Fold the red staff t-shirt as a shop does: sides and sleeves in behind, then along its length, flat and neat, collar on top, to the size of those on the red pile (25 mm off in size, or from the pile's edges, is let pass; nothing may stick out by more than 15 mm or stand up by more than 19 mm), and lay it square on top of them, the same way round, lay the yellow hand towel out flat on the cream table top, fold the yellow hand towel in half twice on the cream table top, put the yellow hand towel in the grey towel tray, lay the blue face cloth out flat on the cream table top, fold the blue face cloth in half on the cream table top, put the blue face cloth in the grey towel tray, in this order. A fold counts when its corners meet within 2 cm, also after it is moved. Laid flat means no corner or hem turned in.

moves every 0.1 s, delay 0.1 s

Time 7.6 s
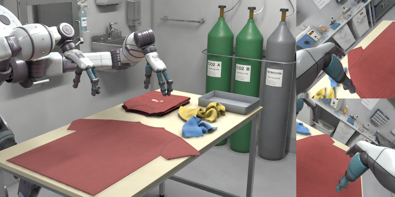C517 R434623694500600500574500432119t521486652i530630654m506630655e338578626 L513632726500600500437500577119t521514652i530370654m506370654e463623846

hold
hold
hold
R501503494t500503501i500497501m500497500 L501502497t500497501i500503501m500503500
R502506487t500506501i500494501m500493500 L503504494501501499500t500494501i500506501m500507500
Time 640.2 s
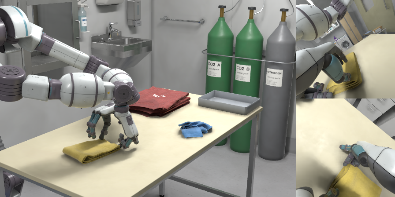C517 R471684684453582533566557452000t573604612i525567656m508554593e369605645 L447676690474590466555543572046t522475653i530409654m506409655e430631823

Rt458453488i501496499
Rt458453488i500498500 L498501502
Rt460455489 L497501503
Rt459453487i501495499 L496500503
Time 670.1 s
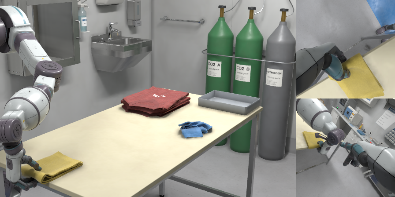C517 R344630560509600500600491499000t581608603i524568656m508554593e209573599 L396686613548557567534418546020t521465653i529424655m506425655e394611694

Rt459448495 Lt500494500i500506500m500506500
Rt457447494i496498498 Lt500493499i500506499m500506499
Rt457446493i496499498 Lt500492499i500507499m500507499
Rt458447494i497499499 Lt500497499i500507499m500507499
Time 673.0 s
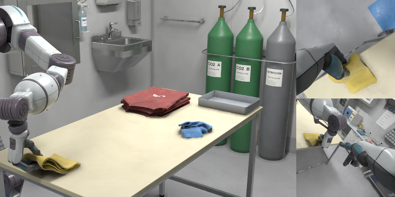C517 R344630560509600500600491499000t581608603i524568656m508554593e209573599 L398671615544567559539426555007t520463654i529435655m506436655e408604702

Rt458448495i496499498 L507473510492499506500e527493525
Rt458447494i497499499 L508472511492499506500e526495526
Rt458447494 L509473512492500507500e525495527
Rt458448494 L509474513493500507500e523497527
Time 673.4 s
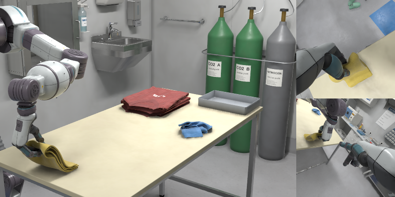C517 R344630560509600500600491499000t581608603i524568656m508554593e209573599 L400660619537578550545437564007t520463654i529435655m506436655e419601713

Rt456446493 L510474513493500506500
Rt456446493 L510477513493500506500
Rt458448495i496499498 L511476514492499506500
Rt458448495 L511477515492499507500
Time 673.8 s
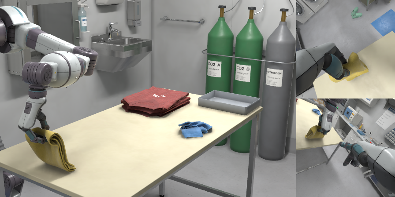C517 R344630560509600500600491499000t581608603i524568656m508554593e209574599 L404649624530586540550450570007t520463654i529435655m506436656e429600725

Rt458447494 L512478516493500506500
Rt456446493i497499499 L512479516493500506500
Rt456445493 L512479516493500506500e510508527
Rt457447494i497500499 L512479517494500505500
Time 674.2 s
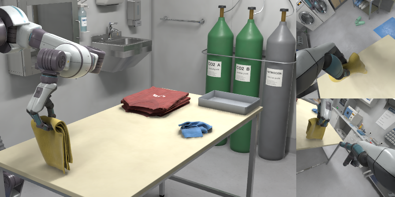C517 R344630560509600500600491499000t581608603i524568656m508554593e209574599 L409640630522593529554463576007t520463654i529435655m506436656e436601738

Rt457447494 L512479517495499504500
Rt458447494 L513479518495499504500
Rt456446493i497499499 L514478518495499504500
Rt456446493 L514477518496498503500
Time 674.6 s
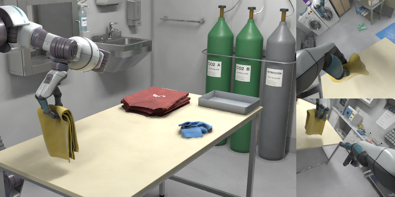C517 R344630560509600500600491499000t581608603i524568656m508554593e209573599 L414631638516596521556474579007t520462654i529435655m506436656e440603749

Rt458448494 L515478518496497503500
Rt456446493i496499498 L515479518497496503500
Rt458448495 L516484519498496503500
Rt456446493 L516487519498496502500
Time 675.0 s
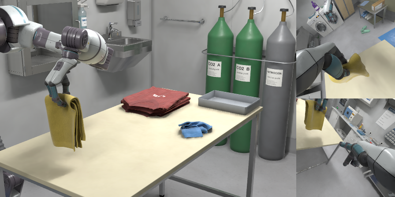C517 R344630560509600500600491499000t581608603i524568656m508554593e209573599 L420621645511598516553481583007t520462654i529435655m506436656e443602759

Rt456446493i497499499 L517491520499495501500
Rt457447494 L517493521499495500500e506495525
Rt457447494i497500499 L518495522500494500500
Rt457447494 L519496522500492500500
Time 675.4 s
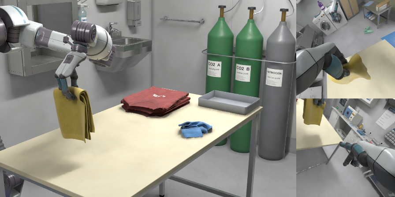C517 R344630560509600500600491499000t581608603i524568656m508554593e209573599 L427618654509599514547483587007t520462654i529435655m506436656e446600770

Rt458447494 L520496523500491500500
Rt456446493i497499499 L521496524501490500500
Rt456446493 L521496525501489500500
Rt458448494 L521497525500489500500
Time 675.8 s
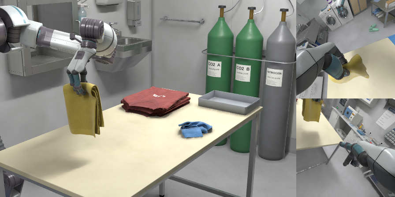C517 R344630560509600500600491499000t581608603i524568656m508554593e209573599 L436616665506599516534483592007t520462654i529435655m506436656e447600781

Rt458448495i496499498 L522497525500488500500
R500500500t458448495 L523497525501488500500
Rt457446493i496498498 L523498526501487500500e500494529
Rt456446493i496499498 L522498526500487499500e499494531
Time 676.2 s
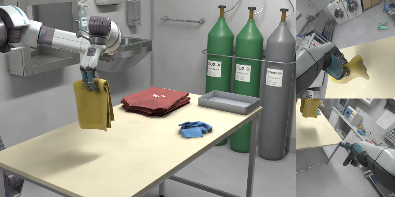C517 R344630560509600500600491499000t581608603i524568656m508554593e209573599 L446615676503598517517483597007t519462654i529435655m506436656e448599794

Rt458447494i497499499 L522497526500487499500e498495529
Rt458447494 L521498525500487500500e498496527
Rt458447494 L521499525500487500500
Rt456446493 L521499525500487500500
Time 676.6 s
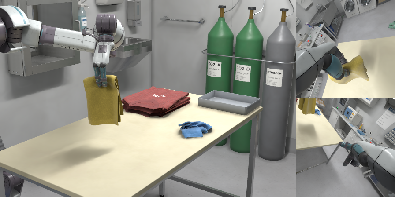C517 R344630560509600500600491499000t581608603i524568656m508554593e209573599 L455614687500599517497483598007t519462654i529435655m506436656e447597806

Rt458447494 L521498525500488500500
Rt458448494i496499498 L519500524501489500500
Rt458448494 L518500524501489500500
Rt458448495 L519499524500489500500
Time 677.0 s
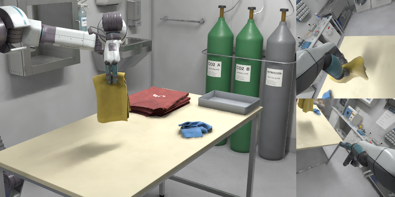C517 R344630560509600500600491499000t581608603i524568656m508554593e209574599 L464614698497598517480483596007t519462654i529435655m506436656e445596817

Rt457446493 L519500525500489500500
Rt456446493i497499499 L519500526500488500500e493493524
Rt457447494 L520500527500488499500e493492524
Rt457447494i497500499 L521499528500487499500e493493523
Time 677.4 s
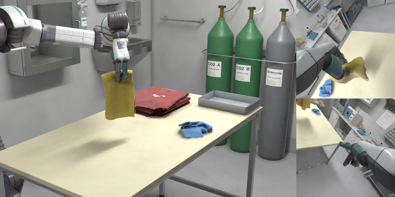C517 R344630560509600500600491499000t581608603i524568656m508554593e209573599 L472613709493599516463483591007t519462654i529435655m506436656e442594827

Rt457447494 L521501528501487500500e493495521
Rt458447494i497499499 L522499528501487500500
Rt456446493 L521500528500487500500
Rt456446493 L520500527500488500500
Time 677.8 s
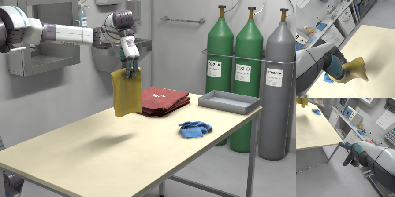C517 R344630560509600500600491499000t581608603i524568656m508554593e209574599 L481614721490598515446482583006t519462654i529435655m506436656e439591837

Rt458448495 L520499526500488499500
Rt458448495i496499498 L519500526501488499500
Rt458448495 L517501524501489500500
Rt456446493 L517500522500490500500
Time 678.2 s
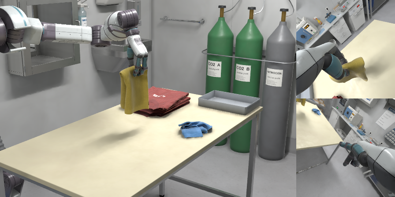C517 R344630560509600500600491499000t581608603i524568656m508554593e209574599 L489614733488598513432483572006t518462654i529435655m506436656e436589844

Rt456446493i497499499 L515500520500491500500
Rt457447494 L513500518500492500500
Rt457447494i497500499 L511500515500493499500
Rt457446493 L509499512500494499500e496494508
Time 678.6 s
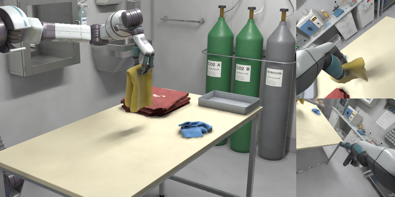C517 R344630560509600500600491499000t581608603i524568656m508554593e209574599 L496614741486598511424483562006t518462654i529435655m506436656e433588849

Rt456446493i497499499 L507499509501495500500
Rt456446493 L505499506500497500500
Rt458447494 L502501503
Rt458447494
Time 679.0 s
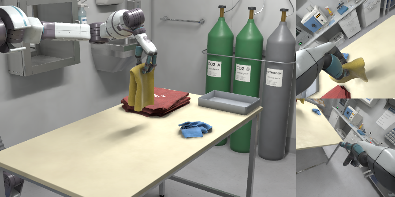C517 R344630560509600500600491499000t581608603i524568656m508554593e209573599 L498614745486599510420483558006t518462654i529435655m506436656e432587851

Rt458448495i496499498
Rt457447494
Rt457446494i496498498
Rt458448495i496499498
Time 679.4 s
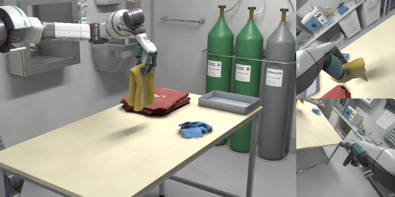C517 R344630560509600500600491499000t581608603i524568656m508554593e209573599 L498614745486599510420483558006t518462654i529435655m506436656e432586852

Rt458447494i497499499
Rt458447493
Rt458447494
Rt456446493
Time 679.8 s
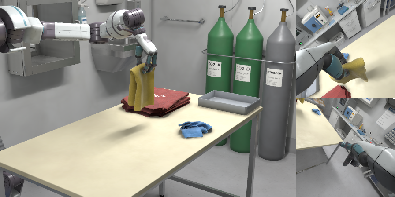C517 R344630560509600500600491499000t581608603i524568656m508554593e209573599 L498614745486599510420483558006t518462654i529435655m506436656e432587852

Rt456446493
Rt458448495i496499498
Rt458448495 B500502500
Rt458448495 B500504500
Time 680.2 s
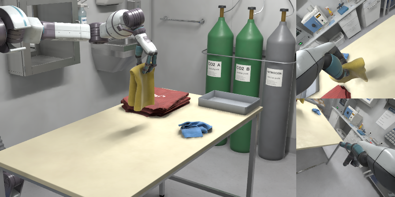C517 R344630560509600500600491499000t581608603i524568656m508554593e209573599 L498614745486599510420483558006t518462654i529435655m506436656e432587852

Rt456446493i497499499 B500506500
Rt456445493i497500499 B500509500
Rt457447494 B500512500
Rt457447494 B500514500
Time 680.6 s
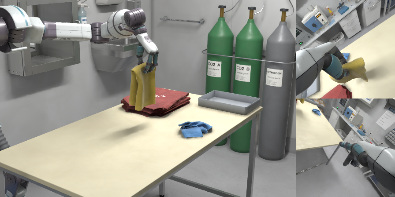C517 R346630563509600500600491499000t581608603i524568656m508554593e210573601 L500614747486599510420483558006t518462654i529435655m506436656e433587854

Rt457446493 B500515500
Rt456446493i497499499 B500518500
Rt456446493 B500520500
Rt458448494 B500522500
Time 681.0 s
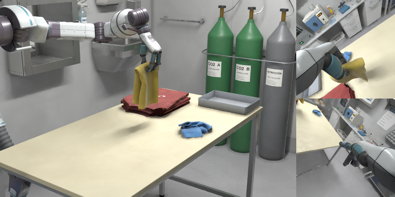C517 R350630568509600500600491499000t581608603i524568656m508554593e214573606 L504614753486599510420483558006t518462654i529435655m506436656e437587859

Rt458448494i496499498 B500524500
Rt458448495 B500526500
Rt457447494 B500527500
Rt456446493 B500529501
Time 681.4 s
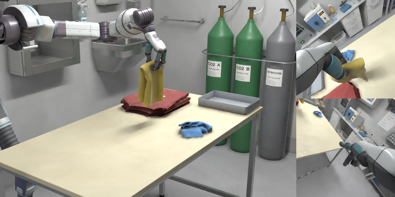C517 R357630577509600500600491499000t581608603i524568656m508554593e220573615 L511614762486599510420483558006t518462654i529435655m506436656e443587868

Rt458447494i497499499 B500531501
Rt457447494 B501533500
Rt457446493i497500499 B501534500
Rt457447494 B500535500
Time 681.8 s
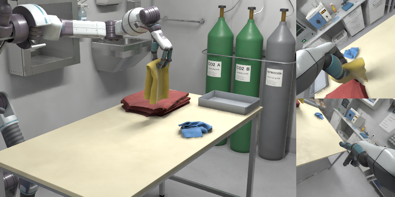C517 R365630588509600500600491499000t581608603i524568656m508554593e229573625 L519614773486599510420483558006t518462654i529435655m506436656e451587879

Rt456446493i497499499 B500536500
Rt456446493 B500537500
Rt458448494 B500538500
Rt458448495i496499498 B500539500
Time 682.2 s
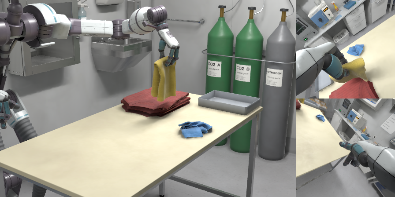C517 R374630601509600500600491499000t581608603i524568656m508554593e238573638 L528614786486599510420483558006t518462654i529435655m506436656e460586891

Rt458448495 B500539500
Rt457446493 B500540501
Rt456446493 B500540501
Rt458447494i497499499 B500540500
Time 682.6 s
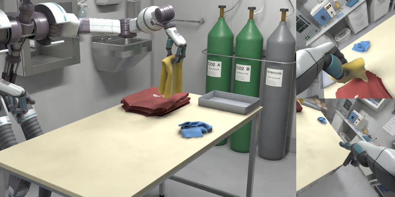C517 R386630617509600500600491499000t581608603i524568656m508554593e251573655 L540614802486599510420483557006t518462654i529435655m506436656e473587909

Rt458447494 B500540500
Rt457446493i497500499 B500540500
Rt456445493 B501540500
Rt456445493i497499499 B501540500
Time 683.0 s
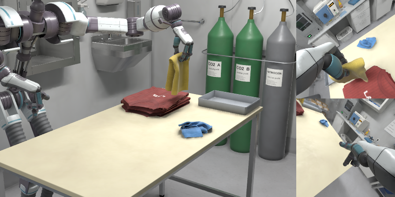C517 R395630630509600500600491499000t581608603i524568656m508554593e258573666 L548614815486599510420483558006t518462654i529435655m506436656e481587920

Rt458447494 B500539500
Rt458447494 B500538500
Rt458448495 B500538501
Rt457446493i496499498 B500537501
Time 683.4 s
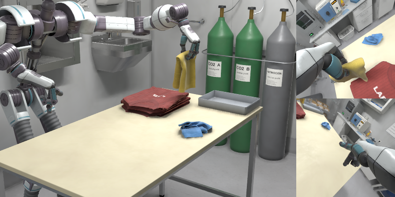C517 R405630643508600500600492499000t581608603i524568656m508554593e268573680 L559614829486599510420483558006t518462654i529435655m506436656e491587933

Rt457446493 B500536500
Rt458448494 B500534500
Rt458447494i497499499 B500533500
Rt457447493 B500532500
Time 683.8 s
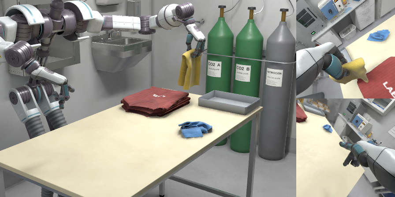C517 R415630656508600500600492499000t581608603i524568656m508554593e278573693 L568614842486599510420483557006t518462654i529435655m506436656e500587946

Rt458447494 B500530500
Rt456446493 B500528500
Rt456446493 B500527500
Rt458448495 B500525500
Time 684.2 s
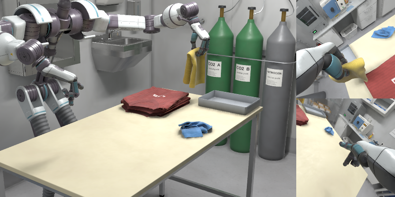C517 R422630666508600500600492499000t581608603i524568656m508554593e286573703 L575614852486599510420483557006t518462654i529435655m506436656e507587957

Rt458448494 B500523500
Rt458448495 B500521500
Rt456446493 B500519500
Rt457446493i496499498 B500516501
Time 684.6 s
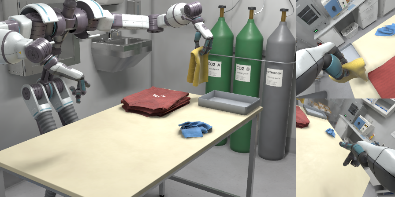C517 R428630674508600500600492499000t581608603i524568656m508554593e292573712 L581614860486599510420483557006t518462654i529435655m506436656e513587965

Rt458448495 B501514501
Rt458448495 B501512500
Rt457447493i497499499 B500510499
Rt456445493 B500508500
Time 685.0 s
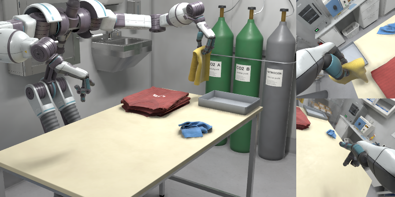C517 R432630679508600500600492499000t581608603i524568656m508554593e296573717 L585614865486599510420483557006t518462654i529435655m506436656e517586971

Rt455445492i497500499 B500506500
Rt457447494
Rt457446493
Rt457447494
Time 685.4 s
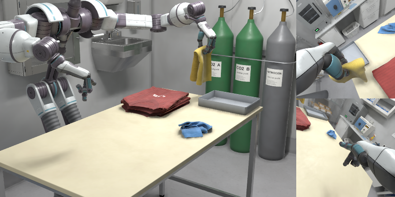C517 R433630681508600500600492499000t581608603i524568656m508554593e297573719 L586614867486599510420483557006t518462654i529435655m506436656e519586973

Rt455445493
Rt455445493
Rt457446493
Rt456446493
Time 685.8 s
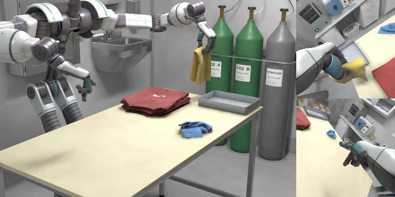C517 R432630680509600500600491499000t581608604i524568656m508554593e297573719 L585614866486599510420483557006t518462654i529435655m506436656e519587973

Rt456446494i498500499
Rt457447494
Rt455445492i497500499
Rt456445493i497500499
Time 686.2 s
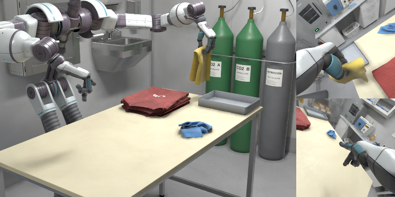C517 R432630681509600500600491499000t581608603i524568656m508554593e297573719 L586614866486599510420483557006t518462654i529435655m506436656e519587973

Rt457447494
Rt457447494i497500499
Rt457447493
Rt456446493i497499499
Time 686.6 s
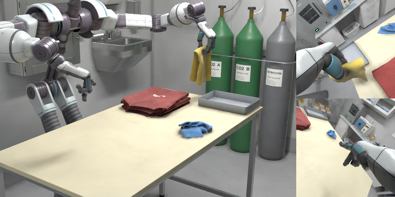C517 R432630681509600500600491499000t581608603i524568656m508554593e297573719 L586614866486599510420483557006t518462654i529435655m506436656e519587973

Rt456446493
Rt458447494
Rt458447494
Rt458447494
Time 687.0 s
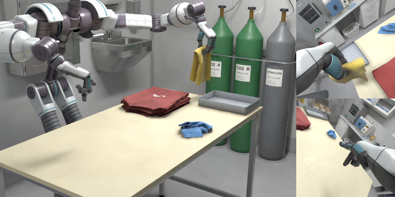C517 R432630681509600500600491499000t581608603i524568656m508554593e297573719 L586614866486599510420483557006t518462654i529435655m506436656e519587973

Rt456446493
Rt457446493i496499498
Rt458448495
Rt458447494i497499499
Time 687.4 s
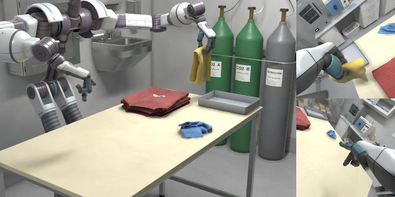C517 R432630681509600500600491499000t581608603i524568656m508554593e297573719 L586614866486599510420483557006t518462654i529435655m506436656e519587973

Rt458447494
Rt457447494i497500499
Rt456445493
Rt458447494i497499499
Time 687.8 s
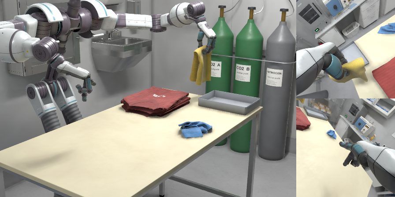C517 R432630681509600500600491499000t581608603i524568656m508554593e297573719 L586614866486599510420483557006t518462654i529435655m506436656e519587973

Rt458447494
R503500503t458448495
R507500506t458448495i496499498
R512500510500499501500t457446493
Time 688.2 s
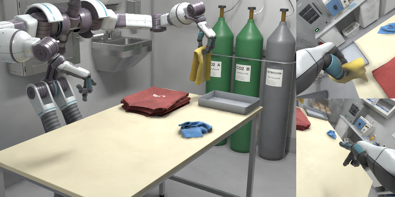C517 R433630681509600500600491499000t581608603i524568656m508554593e297574719 L586614866486599510420483557006t518462654i529435655m506436656e519587973

R517500515500498501500t456446493
R523500520500498501500t458447494i497499499
R527500523500498502500t458447494 L500501500
R531500527500498502500t457446493i497500499
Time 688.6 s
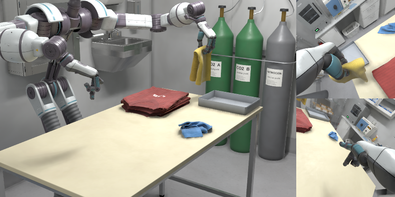C517 R441630689507600500600493501000t581608603i524568656m508554593e302575716 L586614866486599510420483557006t518462654i529435655m506436656e519587973

R535500530500498501500t456445493 L501501500
R537500532500497501500t456446493 L501501500
R538500533500497502500t458447494i497499499e535506487
R538500533500497502500t458447494 L500501499
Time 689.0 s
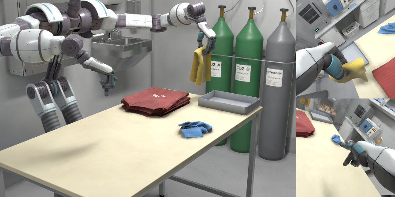C517 R456630702504600500600496505000t581608603i524568656m508554593e314579711 L586614866486599510420483557006t518462654i529435655m506436656e519587973

R538499533499497501500t458447494
R538500533500497501500t456446493 L500501500
R538500534500497501500t456446493
R539500534500497501500t458448494e542505493 L500501500
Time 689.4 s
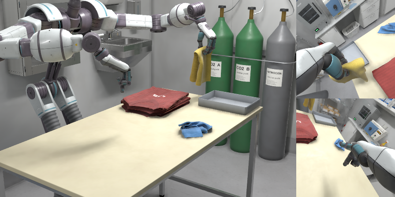C517 R473630716501600500600499510000t581608603i524568656m508554593e331582706 L586615866486599510420483557006t518462654i529435655m506436656e519587972

R538500533500497501500t458447494e543503495 L500501500
R537499532500497500500t458448495e543504497 L501502500
R536500532500497500500t458448495e542504498
R535501531500497500500t456446493i496499498 L500502500
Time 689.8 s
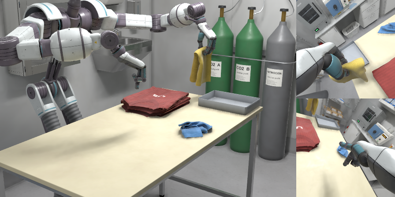C517 R489630731500600500599500514000t581608603i524568656m508554593e350585704 L586615866486599510420483557006t518462654i529435655m506436656e519587973

R535501531500497500500t458447494 L500501500
R535501530500497500500t458447494i497499499 L500502499
R535503531500497499500t457447494i497500499 L500503499
R536505532499497499500t457447494e542504507 L501504500
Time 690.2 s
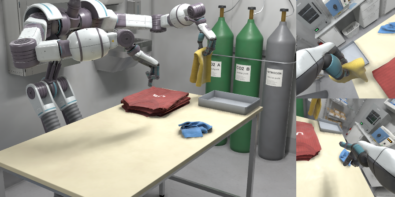C517 R504630744499600500598501519000t581608603i524568656m508554593e369587704 L586616866486599510420483557006t518462654i529435655m506436656e519587972

R537506532499496500500t456445493e542502508 L501505500501500501500
R537506533500496500500t456445493e544504511 L501506500
R537509532500496499500t457447494i497500499e543507513 L501508499
R538509532500496499500t457447494e543507515 L501508499
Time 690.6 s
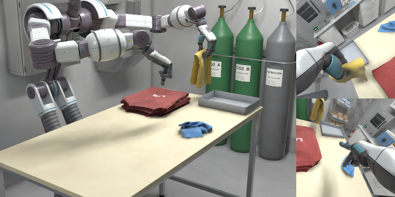C517 R520633758499600500597501524000t581608603i524568656m508554593e388589708 L586619866485598511420482557006t518462654i529435655m506436656e519588972

R537509533500496499500t457446493i498500499e542506516 L500509499
R537510533500497499500t455445493i497500499e541505518 L501510499
R537510532500497499500t455445493i497500499 L501511499500500501500
R537510532500496499500t457447494 L502512498
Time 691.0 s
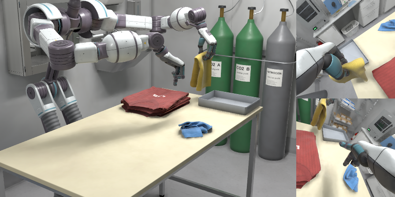C517 R537637772499600500596501529000t581608603i524568656m508554593e407591716 L587623865485598511420482557006t518462654i529435655m506436656e519589972

R536512532500496499500t457447494 L501513498
R535512531500496499500t457447494e537504524 L501513499
R534510529499496499500t455445492i498500499 L501512499501500500500
R531509527499497499500t455444492 L501512499
